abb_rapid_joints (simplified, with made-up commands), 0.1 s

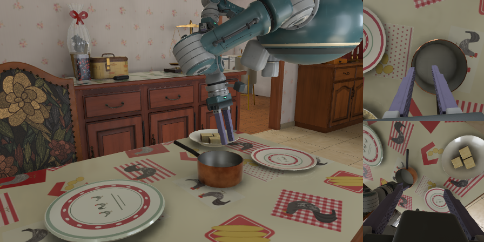R joints 84 36 -63 87 -76 102 -125, 351 -105 358, -14 36 -92, -4 -93 -36, 80. L joints 60 33 -93 114 72 -87 73, 194 102 120, -25 4 -97, 17 99 0, 32. Torso joints 642. Camera -123 951 408, 48 -84 -25, -87 -49 -2
T_ROB_R: MoveAbsJ [84.2,36.2,-62.6,86.7,-76.0,102.0,-124.8], v10, fine, tool0;
T_ROB_R: g_MoveTo 80.0;
T_ROB_L: MoveAbsJ [59.5,32.8,-93.3,114.1,72.2,-87.0,73.2], v10, fine, tool0;
T_ROB_L: g_MoveTo 31.6;
Set_torso [641.7];

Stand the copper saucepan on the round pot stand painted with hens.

T_ROB_R: MoveAbsJ [84.1,36.2,-62.6,86.8,-76.0,101.9,-124.7], v10, fine, tool0;
T_ROB_L: MoveAbsJ [58.8,25.8,-91.6,106.0,76.6,-88.3,75.1], v400, fine, tool0;
